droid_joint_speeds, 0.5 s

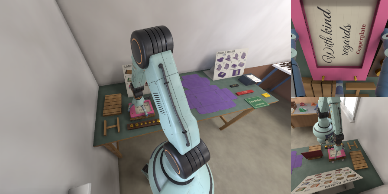R joints 16 32 120 3 23 -139, 394 -116 49, 0 0 -100, -51 86 0, 142, tips 0 -88 143, 78 45 143, -76 44 143. Torso joints 302. Base. Head -43 50. Camera 27 157 731, 47 -45 -76, -69 -73 0

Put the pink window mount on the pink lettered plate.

[0.00, 0.03, 0.00, 0.00, -0.03, 0.00, 0.00, -0.002, -0.009, -0.004, 0.009, 0.009, -0.006, -0.005, 0.001, -0.002, 0.000, 0.000, 0.000, 0.000, 0.00, 0.00]
